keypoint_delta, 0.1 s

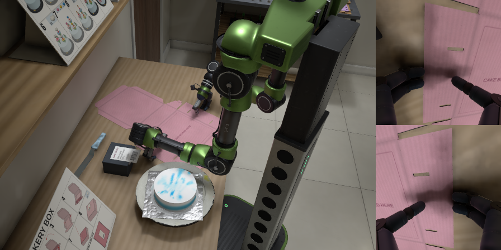R 129 1215 1429, -11 98 -16, 56 19 81, 46, tips 0 -31 130, 12 31 131, -12 32 131. L -75 1215 1133, 11 98 16, 56 -20 81, 46, tips 0 31 129, 12 -31 131, -12 -32 131. Base. Camera 1221, 4 68 74, 100 -5 0

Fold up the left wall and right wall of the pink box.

R498501496497497493502501500t500500500i500500502m500501502 L502501503505497505500500498t500500500i500500501m500499502 B500500500
